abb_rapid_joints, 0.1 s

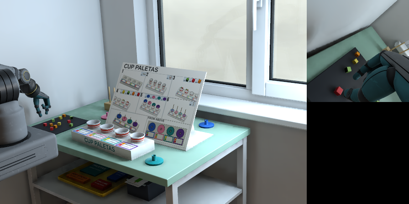R joints -87 79 -63 77 60 31 17, 475 400 65, 0 0 -100, 99 13 0, 12, tips 12 22 105, 13 57 105, 5 37 62. Torso joints 569. Base. Camera -589 -1165 640, 72 63 -29, 64 -76 -6
MoveAbsJ [-87.0,78.9,-62.7,76.6,60.2,30.6,17.4], vmax, fine, tool0;
g_MoveTo 11.8;
Set_thumb [12.5,22.2,104.9];
Set_index [13.2,56.8,105.4];
Set_middle [5.5,36.5,61.9];
Set_torso [568.8];
Set_base [0.0,0.0,0.0];

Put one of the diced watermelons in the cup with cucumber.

MoveAbsJ [-86.7,79.3,-61.9,76.6,60.7,29.6,16.8], vmax, fine, tool0;
g_MoveTo 11.7;
Set_thumb [12.6,22.2,104.9];
Set_index [13.1,56.9,105.4];
Set_middle [5.5,36.5,62.0];
Set_base [0.0,0.1,0.0];
